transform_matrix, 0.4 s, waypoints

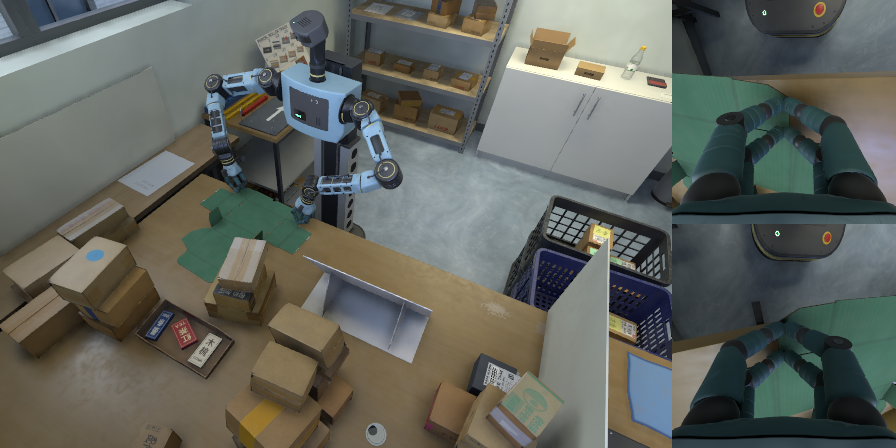R 355 -237 17, 0 27 -96, -1 96 27, 0, tips 18 -6 131, 19 7 130, -19 6 130, -19 -7 131. L 348 122 17, 0 -27 -96, -1 96 -27, 0, tips 18 6 131, 19 -8 131, -19 -7 130, -19 6 131. Base. Camera 1253 863 1186, -59 -37 -72, -55 83 3
right matrix: -1.000 -0.012 -0.003 0.355 -0.013 0.963 0.271 -0.237 0.000 0.271 -0.963 0.017; gripper: 0.000; thumb: 0.018 -0.006 0.131; index: 0.019 0.007 0.130; middle: -0.019 0.006 0.130; ring: -0.019 -0.007 0.131
left matrix: -1.000 -0.011 0.001 0.348 -0.011 0.962 -0.272 0.122 0.002 -0.272 -0.962 0.017; gripper: 0.000; thumb: 0.018 0.006 0.131; index: 0.019 -0.008 0.131; middle: -0.019 -0.007 0.130; ring: -0.019 0.006 0.131
base: 0.000 0.000 0.000

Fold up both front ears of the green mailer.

right matrix: -1.000 -0.012 -0.005 0.355 -0.013 0.962 0.274 -0.231 0.001 0.274 -0.962 0.025; thumb: 0.018 0.001 0.129; index: 0.019 0.004 0.129; middle: -0.019 0.002 0.129; ring: -0.019 -0.003 0.129
left matrix: -1.000 -0.020 0.002 0.349 -0.020 0.960 -0.281 0.115 0.004 -0.281 -0.960 0.025; thumb: 0.018 0.000 0.129; index: 0.019 -0.003 0.128; middle: -0.019 -0.002 0.129; ring: -0.019 0.002 0.129
